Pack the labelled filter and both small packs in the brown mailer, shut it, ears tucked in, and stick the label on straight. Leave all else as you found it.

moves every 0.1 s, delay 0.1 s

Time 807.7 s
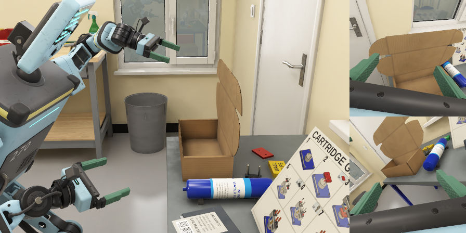C521 R459619447576507565560533427110e361619360 L499563569592529473466519408110e401567641

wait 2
R501498500
R501495501501500499500
R502493502503499498500
R502490502504499497500e504500500
R503487503504498496500
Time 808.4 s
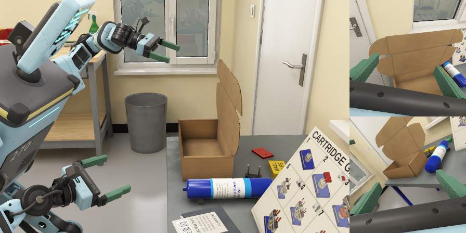C521 R460615448575502566562534429110e362620360 L499563569592529473466519408110e401567641

R502484505504497496500
R502481506505497495500
R501480507506496495500e509500501
R500478508506495494500e510497500
R498478509505493494500
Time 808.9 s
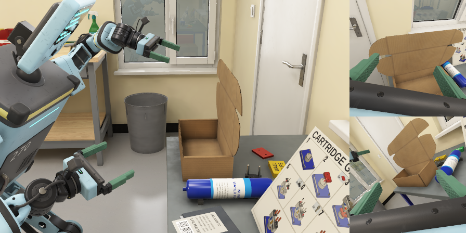C521 R461605452570489571570534437110e366620360 L499563569592529473467519408110e401567641

R496478512505491495500
R494478513505490495500
R493480515503489495500e514499501
R491482516502488496500e515498501
R489485517500487498500e516496501
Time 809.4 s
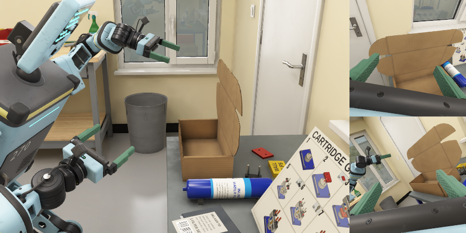C521 R457594459553478582583531454110e374619361 L499563569592529473467519408110e401567641

R488489518497486498500e517494501
R488493518495486499500e517493501
R489497517493487501500e518492502
R490502516490488503500e518490502
R493507515487489504500e518488501
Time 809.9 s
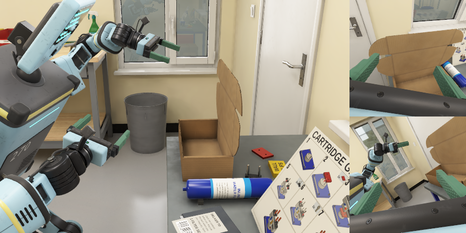C521 R452591468533486593592527472110e382616361 L499563569592529473467519408110e401567641

R496511512485491505500e518486502
R500514509484494505500e517485502
R504516506482498506500e517483502
R509517501481501507500e516482502
R513517497480504506500e515481502
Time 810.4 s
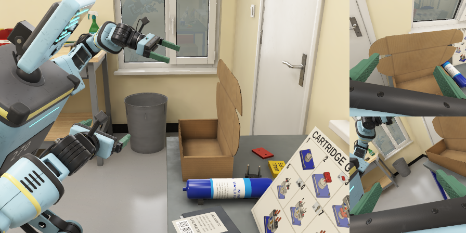C521 R452598473522518596592529474110e392608362 L499563569592529473467519408110e401567641

R518516493480508506500e515480503
R522513488481512505500e513479504
R526509484482515504500e512479504
R528505481484517503500e511479504
R530500479486519501500e510478504
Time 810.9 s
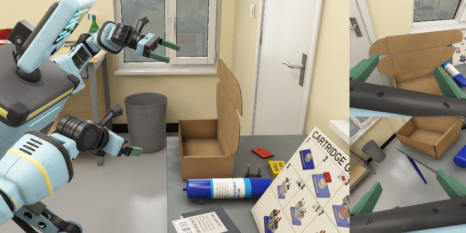C521 R464605467536552577581524446110e399598364 L499563569592529473467519408110e401567641

R530495477488521499500e508478504
R530490475489522498500e507480503
R529486474492522497500e506480504
R527483475494521495500e505480505
R524480476495520494500e504481504
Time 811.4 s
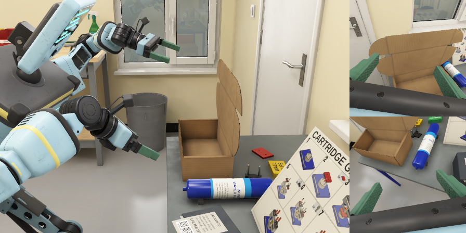C521 R480600454563562546553509416110e403586366 L499563569592529473467519408110e401567641

R521478477497519493500e503483504
R518477479499518493500e502486503
R515477481499516493500e502487503
R513479483500514493500e500487502
R510480485500512493500e499489501
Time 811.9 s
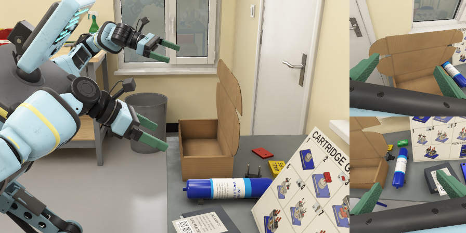C521 R490588442582554519522500403110e405577368 L499563569592529473467519408110e401567641

R507483488500510494500e501493502
R506486491501508495500e501494502
R504490494501505496500e500494502
R502494496500503498500
R501497498
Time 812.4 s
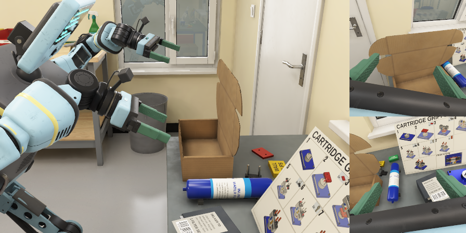C521 R493580436589546506507500400110e405573369 L499563569592529473467519408110e401567641

hold
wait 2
L500499500
L501497500499500499500
L503493500498500497500
L504489501496500495500e500503501
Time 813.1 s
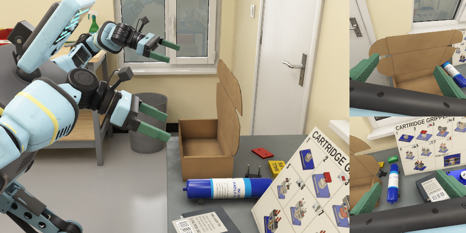C521 R494580436589546506507500400110e405572369 L499563569592529473467519408110e401567641

L505484501495501493500e500504501
L505480501494501491500e500504501
L506477501493502490500e501505501
L505473501492503489500e501507502
L504470501491503487500e502508502
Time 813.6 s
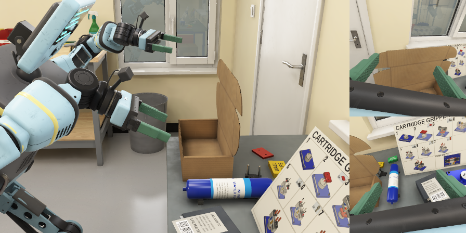C521 R493580436589546506507500400110e405573369 L502553569594513469467514407110e401569641

L502468501491504486500e502509502
R500500500 L500467501492506485500e502510502
L498466501492507485500e503510502
L495466500492509485500e504511502
L492469498494510485500e504512502
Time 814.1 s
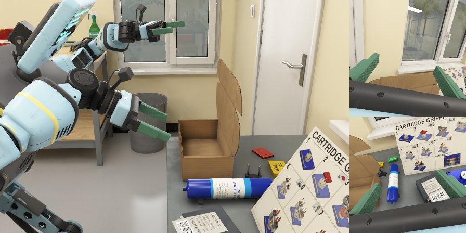C521 R494580436589546506507500400110e405572369 L503534570589480459460508409110e402574642

L490472497495511485500e505511501
L488476496497512486500e506513501
L486482495500513488500e506514501
L486489494502514490500
L487495493504514492500
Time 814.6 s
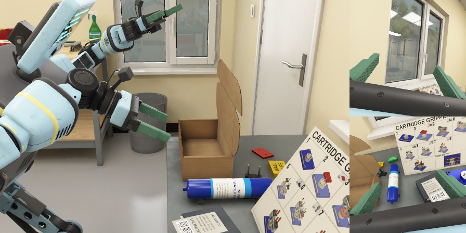C521 R494580436589546506507500400110e405573369 L496521568570457442442515420110e405580643

L489503492507513495500e507511500
L492510492510512497500e509513499
L495520492513512500500e510512500
L500526495514510504500e508511499
L503530497514507506500e509510498
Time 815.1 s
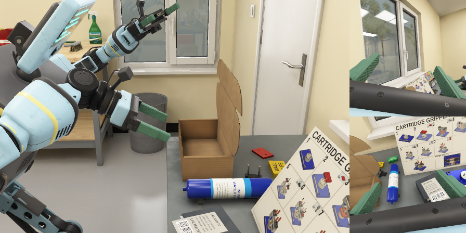C521 R494580436589546506507500400110e405572369 L492526564551466421427530439110e409586642

L508536500515504509500e509510498
L512540504517502511500e509510499
L515541508517499513500e510508498
L517543512516496515500e510507497
L519545517516494516500e507507498
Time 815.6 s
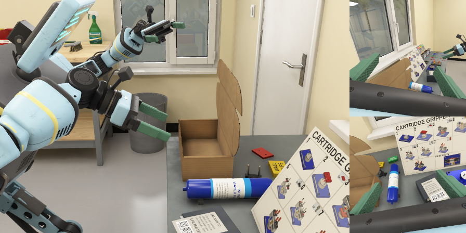C521 R494580436589546506507500400110e405573369 L498547565551501414418531452110e414591641

L520544521515492517500e509506497
L519541524514489518500e508506497
L518540528513487518500e510506496
L517537530512486517500e510505496
L515534530510485515500e509505496
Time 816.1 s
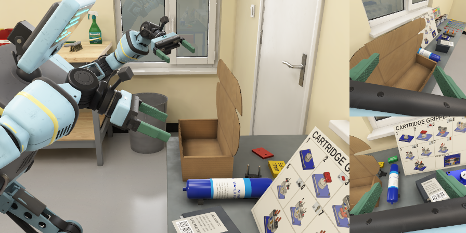C521 R493580436589546506507500400110e405573369 L508570578559540430420517443110e419594639

L513530530509484514500e506506497
L510527530508484514500e507503497
L508523528507485513500e507501497
L506520526506486511500e506503497
L504517524506486510500e506503497
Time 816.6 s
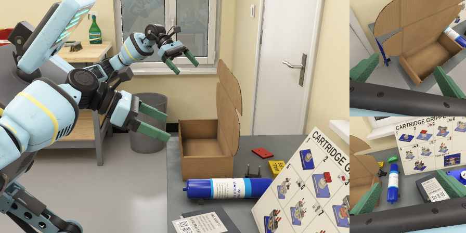C521 R494580436589546506507500400110e405572369 L514585594562565455436509424110e422596637

L503514522505488508500e506502497
L502510518504490506500e504501498
L501508514503491505500e504501498
L501506510502493504500
L500504507501496503500
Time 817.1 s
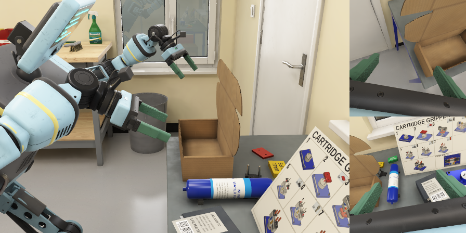C521 R493580436589546506507500400110e405573369 L516591604560575473452508413110e424597636

hold
L500500501
hold
hold
hold
B500502499
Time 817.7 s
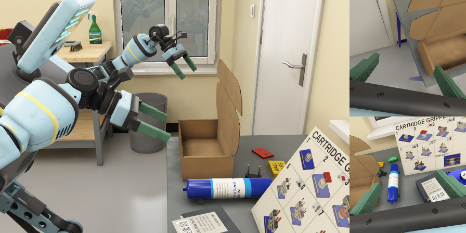C521 R494580436589546506507500400110e405573369 L516592606559577475453507412110e425597636

B500506497
B500510495
B500514493
B500518491
B500522490
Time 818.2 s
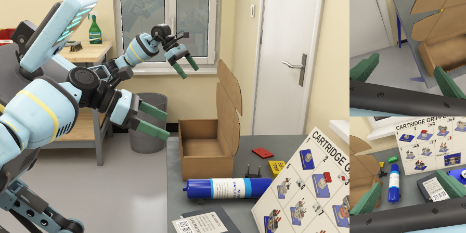C521 R493580439589546505505500400110e404573372 L519592608559577474452507413110e427597639

B501525488
B501528486
B501531485
B500533484
B500535483
